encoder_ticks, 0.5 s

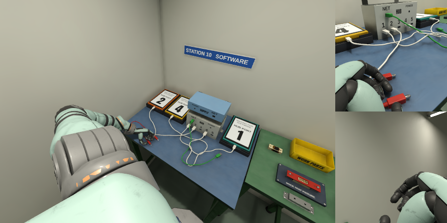R joints 14 49 -35 131 -6 -79 140, 473 -217 258, 77 34 -54, 61 -63 48, 14, tips 14 21 91, 14 58 91, 5 36 63. L joints -21 72 -26 68 -23 56 91, 213 518 6, 4 -65 -76, -100 -6 1, 11, tips 14 -23 91, 15 -56 91, 5 -37 63. Torso joints 336. Base. Head 55 42. Camera 60 70 672, 40 62 -68, 82 -57 -3
2207,2609,1645,3543,1980,1153,3638,14,14,21,91,14,58,91,5,36,63,1804,2862,1754,2818,1785,2690,3084,11,14,-23,91,15,-56,91,5,-37,63,336,0,0,2048,2678,2521

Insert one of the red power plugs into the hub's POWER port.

2207,2609,1645,3543,1980,1154,3638,14,14,21,90,14,58,91,5,37,62,1812,2854,1748,2806,1780,2694,3080,8,14,-26,91,15,-53,91,5,-37,63,336,0,0,2048,2678,2521
